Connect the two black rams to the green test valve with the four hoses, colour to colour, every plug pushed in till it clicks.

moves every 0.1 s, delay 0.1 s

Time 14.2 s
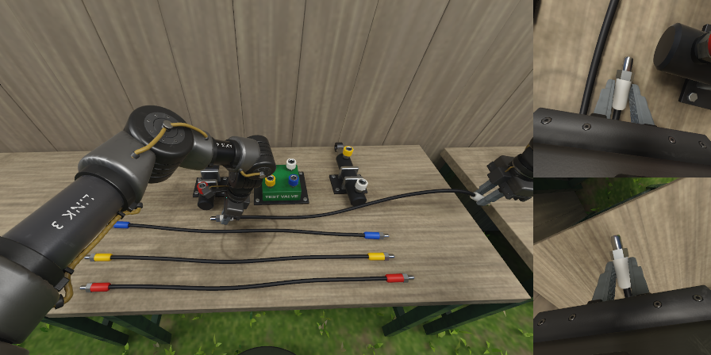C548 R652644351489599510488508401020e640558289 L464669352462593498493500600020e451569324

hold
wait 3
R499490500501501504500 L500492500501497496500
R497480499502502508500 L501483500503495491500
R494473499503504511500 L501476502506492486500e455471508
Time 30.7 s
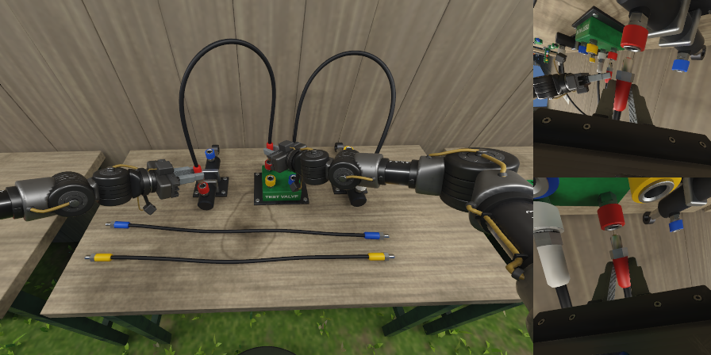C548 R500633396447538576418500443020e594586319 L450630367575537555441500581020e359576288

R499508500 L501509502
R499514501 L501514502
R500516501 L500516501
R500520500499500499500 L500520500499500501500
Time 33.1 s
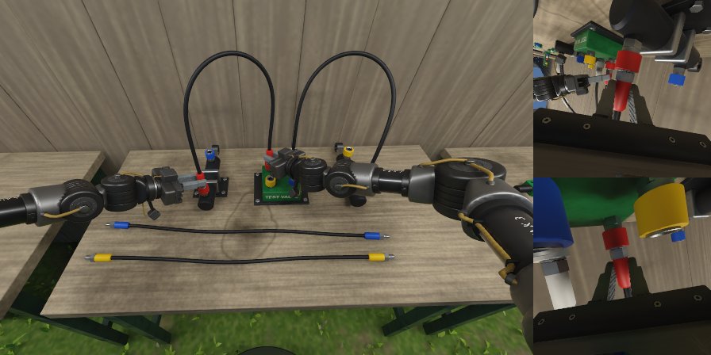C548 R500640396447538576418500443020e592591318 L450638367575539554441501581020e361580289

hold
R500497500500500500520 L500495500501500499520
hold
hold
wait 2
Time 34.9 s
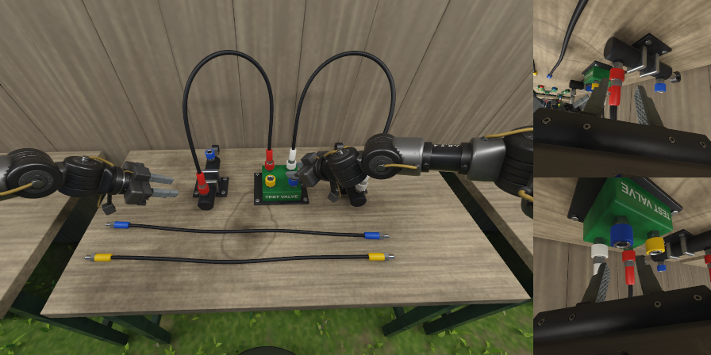C548 R522640376453569556434514427040e610568316 L429637358560570538456489589040e354561285

R530506478491492484500 L475506493495506518500
R531506477491492484500 L474507493495506518500
R533506477490492483500 L474507492494506518500
R533506476490492483500 L472507492494506518500
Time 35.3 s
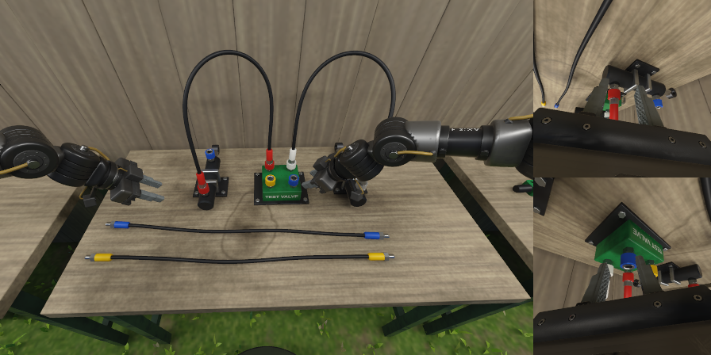C548 R534642367465584542446518418040e612560316 L419640355544585529466486593040e356554288

R533506475491492483500e498478500 L472507492494506518500
R534506474491492483500 L471508492495506517500e511487512
R535505475491492483500 L472508493495506517500e512487513
R535505476491492483500 L472507494495506517500
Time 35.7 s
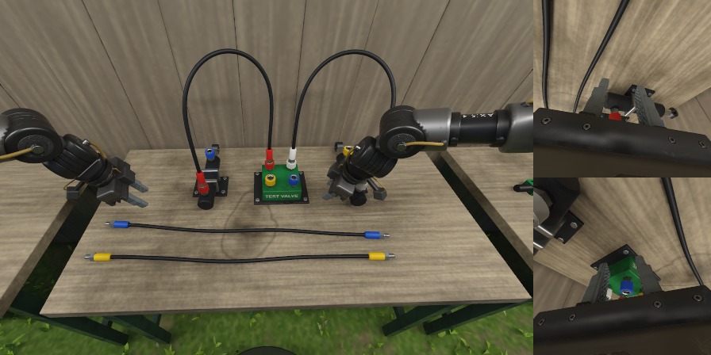C548 R547645358481594528459519411040e611552316 L407643352525595520478486596040e360548292

R535507476491493483500 L473509493494506518500
R534506476490493483500 L473508494494506518500e513500514
R533506477490493483500 L474509494495505518500e513504514
R532507478491492483500 L475511494495505517500e513507514
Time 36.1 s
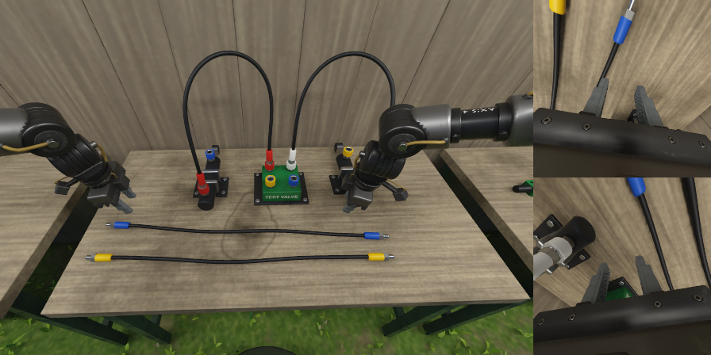C548 R560647348500599515472515405040e608548317 L397646349503599511489489599040e365548298

R530508479491492484500 L476511495495506517500e514508515
R529510480491492484500 L478512496494506517500
R529513482491492483500 L479513496494506518500
R526514484492493484500 L482514496495506517500
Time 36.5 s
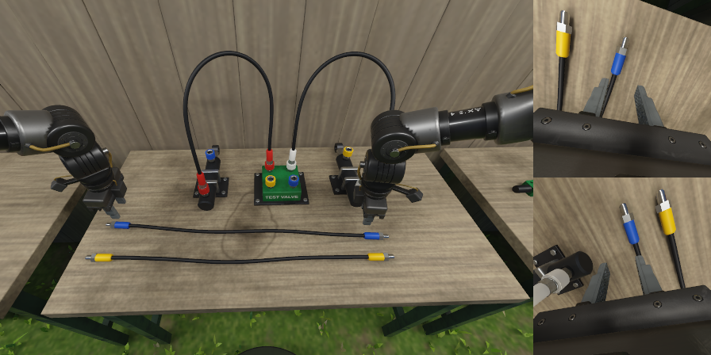C548 R572651340521598505485508401040e603549320 L388651348481598505498495600040e372551304

R520514488493494487500 L486514497496505515500
R513511492495495490500 L491511498497504511500
R506506496497497494500 L496506499
hold
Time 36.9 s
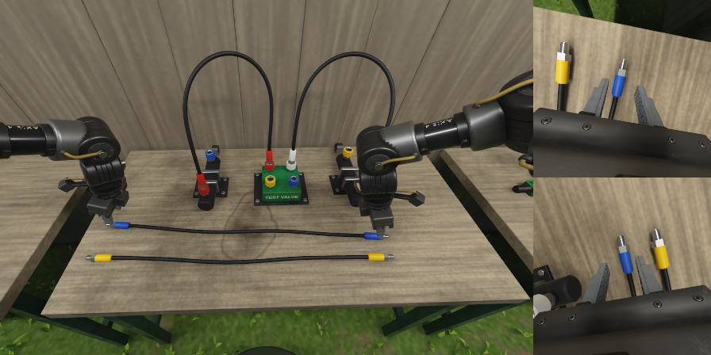C548 R580656336537593498494501400040e597553323 L382656346463593502505500600040e378554309

hold
hold
hold
R500512500 L500512500500500501500
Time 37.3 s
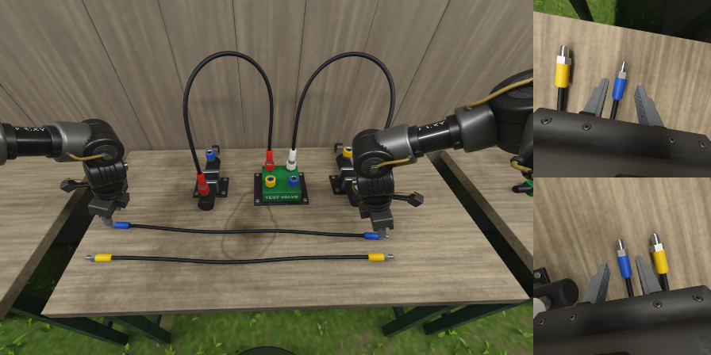C548 R580656336538593498494500400040e597553323 L382656347463593502506500600040e378554309

R500524500 L500524500
R500531500 L500532499
R500528501 L500528501501500500500
R500521500 L501522500e501520500
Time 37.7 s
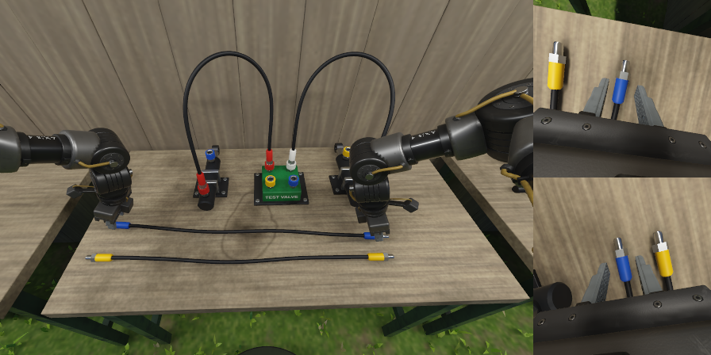C548 R580665336538593498494500400040e595561323 L382665346462593502505501600040e380561310

R500513499 L500514499e498517498
R500506499 L500507499
hold
hold
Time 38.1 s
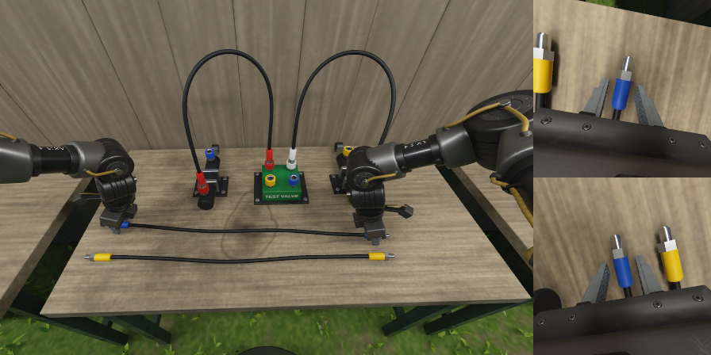C548 R580669336538593498494500400040e595563324 L382669346462593502505500600040e380565310

R500500500500500501460 L500500500500500500460
hold
hold
hold
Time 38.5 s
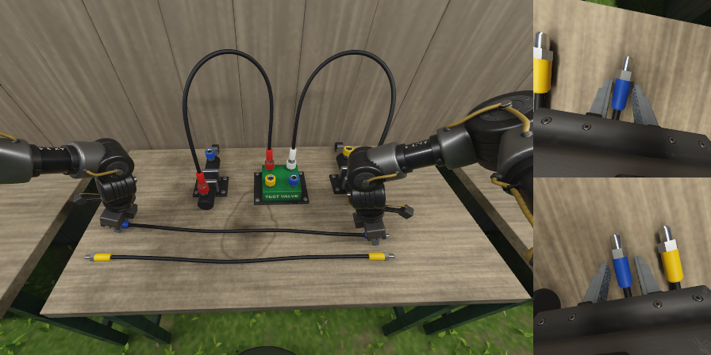C548 R580669336537593498494500400023e595563324 L382669346462593502505500600020e380565310

hold
hold
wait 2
R498490501501501504500 L500489502501499495500
R497480501503502509500e524480492 L500478505502497490500
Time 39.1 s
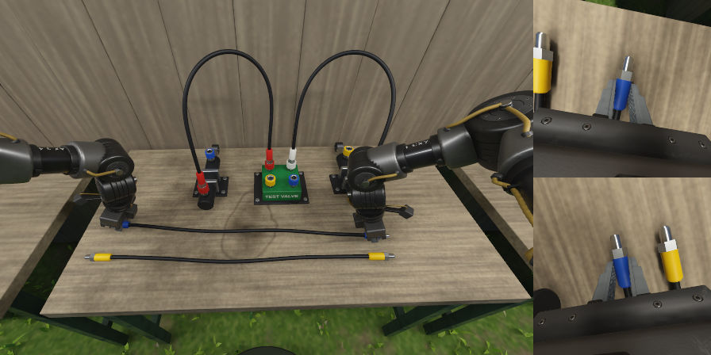C548 R580668335536593498494500400020e596562323 L382668346464593502505500600020e379564309

R494472502505504514500 L500469511503496485500
R492471502506505517500 L500467515504495482500
R490472505506505518500 L500468520504495480500
R488474507506505519500 L501470524504495480500
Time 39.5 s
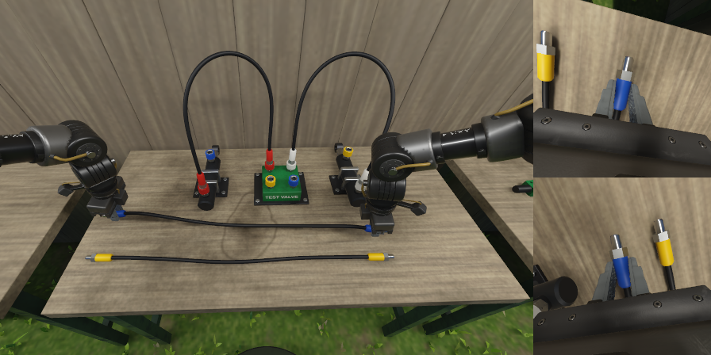C548 R577658337516599504487506401020e611554316 L382657352486599505498495600020e369557302

R486476508506504519500 L502473526503495480500
R485478509507505519500 L504474528504495480500
R484478510507505518500 L507474529504495480500
R483478510507505519500 L511475529504495481500
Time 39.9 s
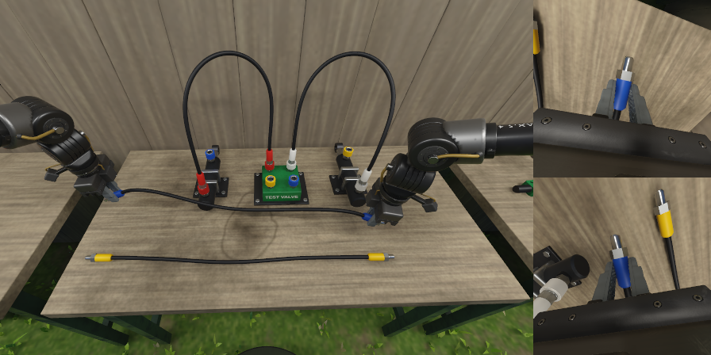C548 R571649340491599513479511403020e624552306 L384647363512599510489492599020e366555299

R481478512506504519500e522500479 L515477530504495481500
R481480513506504519500 L519479530504495481500
R478480516506505519500 L524480531504495480500
R477480517506506519500 L529481531503495480500
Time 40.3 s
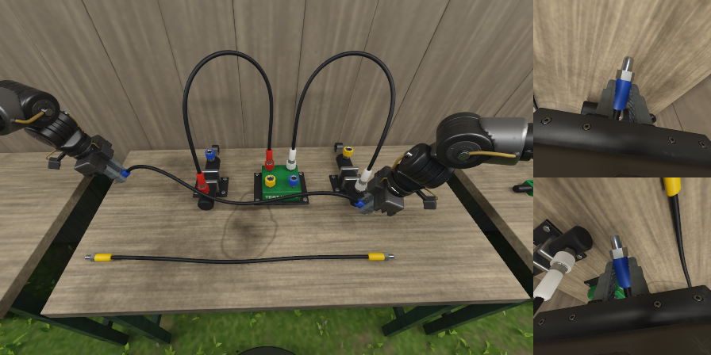C548 R563641346468592522470512405020e632552298 L391638375536592516481491598020e370556303

R474480519506506520500 L534482531503494480500
R472481521507505519500 L539483531504494481500
R469483522507506519500 L543485530505494481500
R466484523506506519500 L546486529505494481500
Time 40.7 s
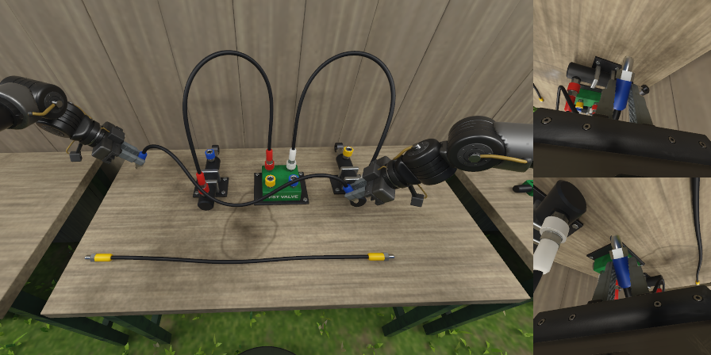C548 R552634354449579533460512409020e635557295 L405631387557579524471493595020e376561308

R464485524506506519500e494517506 L548487527505494481500
R461487526506507519500e490519510 L551488526505493481500
R459490527507507519500e488522512 L553489525505493481500
R458494528506508519500e483528515 L555493524505493481500
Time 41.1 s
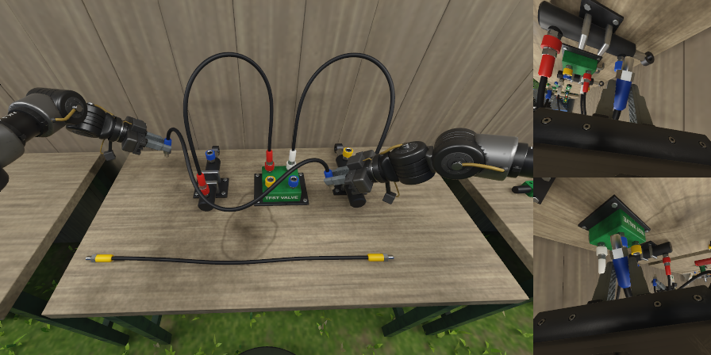C548 R538629364434561544449507414020e631565299 L425627397572560533461496592020e380570310

R456498529506507519500e478533517 L555497524505493482500
R457504528506507517500e473536518 L553503522505493483500
R466514522505506513500 L542512517504494487500
R476517516503505509500 L528516512503496492500
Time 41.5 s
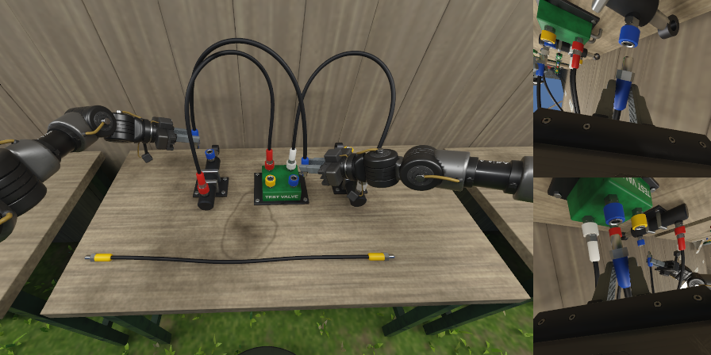C548 R522630375427542554441501419020e622577305 L446627405581541543453500588020e388583311

R488513508 L513513506502498496500
hold
R499501499501500500500
hold
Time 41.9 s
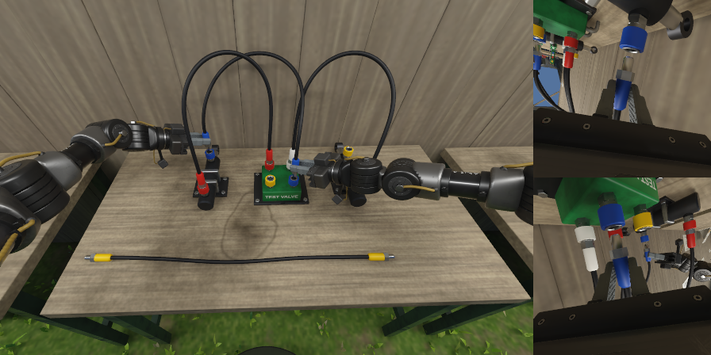C548 R519633377427538556439500421020e619582307 L449631407581537545451500587020e391587312

hold
hold
R500503500 L501503501
R500507501 L502507502
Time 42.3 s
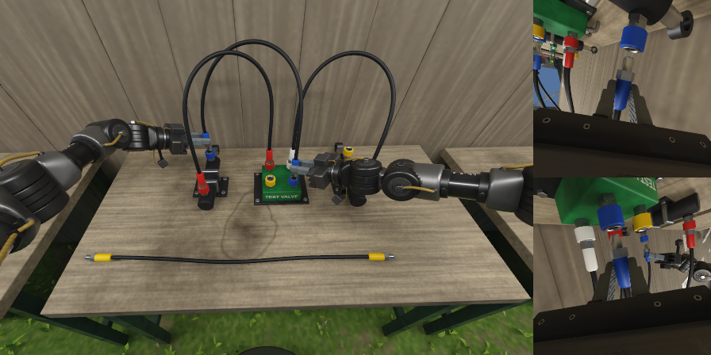C548 R519633377427538556439500421020e619582307 L449631407581537545451500587020e391587312

R500512501 L502512502
R500515501 L501515501500500501500
R500520500499500499500 L501520500
R500525501498500498500 L501527501499499502500
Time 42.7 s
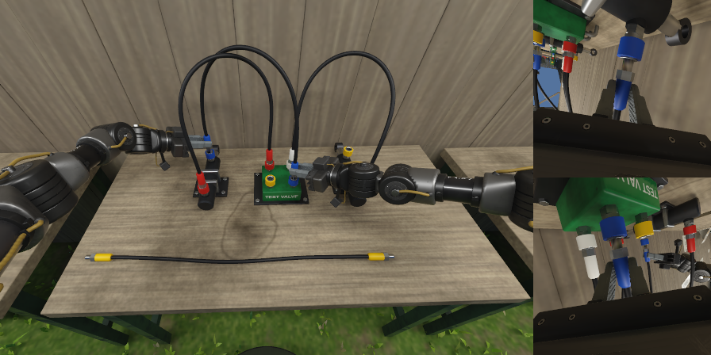C548 R519638378426537557439500421020e618586308 L449636408581538545452500587020e395588314

R499531501497500497500 L502531502498500503500
R499533501e491509503 L502533502
R499533501496500496500 L502532502497500503500
R499527501 L502528502
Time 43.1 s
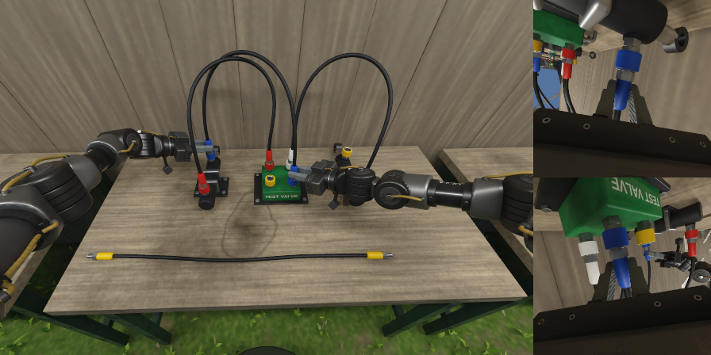C547 R518641381427535558439502421020e615589311 L449639411581536546451498587020e400590319

R499513501495499497500 L502514502496500502500
R500499501496499498500 L501499502497500501500
R500496501 L501495502
L501494501
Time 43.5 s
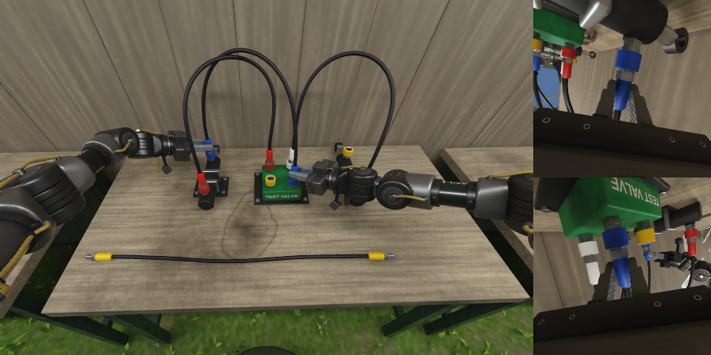C548 R519640377426538556439500421020e618586306 L449638407581538545452500587020e395589313

hold
hold
L501494501501500499500
hold
